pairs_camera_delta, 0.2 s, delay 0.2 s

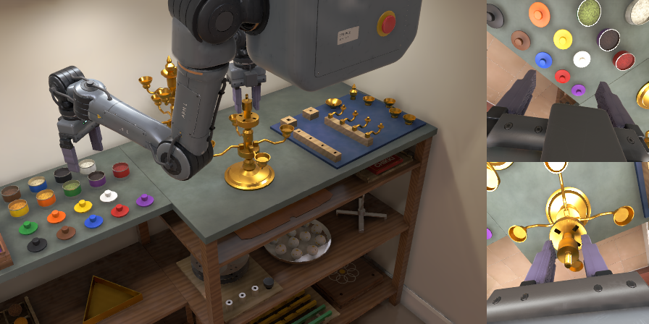R 10 -153 1418, 3 83 56, 95 -20 25, 41. L -410 -15 1356, 4 83 56, 36 -53 77, 94. Base. Camera 898, -3 -83 -56

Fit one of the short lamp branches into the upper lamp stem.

R: position x=+0 y=-13 z=-8 | L: position x=+0 y=+0 z=+0
